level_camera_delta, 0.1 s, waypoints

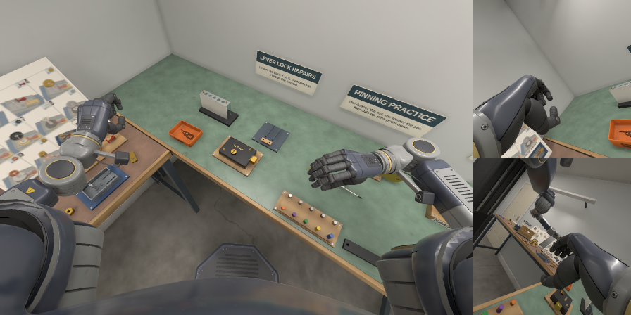R 219 435 188, -73 67 -13, -66 -74 -12, 55, tips 15 12 124, 21 82 125, 4 82 125, -13 83 122, -27 84 109. L -338 386 396, 1 64 77, 0 77 -64, 6, tips 18 -32 107, 18 -62 108, 7 -43 74, -10 -40 66, -21 -39 60. Base. Head 3 58. Camera 636, 0 85 53, 100 0 0

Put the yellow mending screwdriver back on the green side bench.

R499500500500500500500t500500500i501501500r500500500l500500500 L500500500499500500501t500500500i500500500m500500499r500500500l499499500 B500500500
